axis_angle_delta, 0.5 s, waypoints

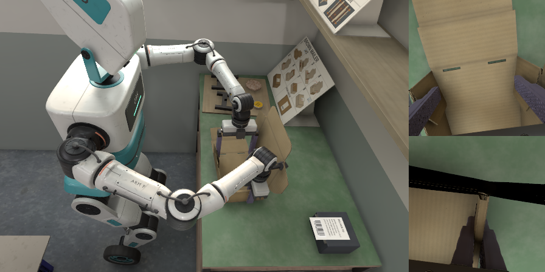R 572 -150 15, 2 1 -100, 17 -99 0, 9. L 513 40 46, 2 -11 -99, 99 15 0, 127. Base. Camera 372 -630 897, 1 66 -75, 100 6 6

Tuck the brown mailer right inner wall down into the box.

right position: 0.0 0.0 -1.4; rotation: -0.36 0.86 -0.37 1.5; gripper: 0.5
left position: 0.6 -0.5 -0.2; rotation: -0.81 -0.09 -0.58 0.7; gripper: 11.7
base: 0.0 0.0 0.0
